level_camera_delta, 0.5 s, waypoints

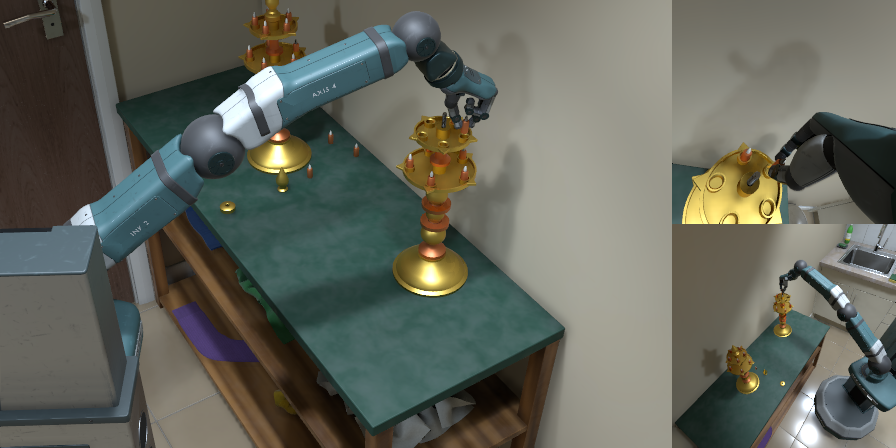R 229 880 1316, -3 98 17, 99 1 14, 1, tips 16 35 124, 17 57 125, 6 45 63. Base. Camera 1253, 0 65 76, 100 0 0

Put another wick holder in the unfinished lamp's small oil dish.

R501501501500501499499t501506498i501493498m500500500 B500500500
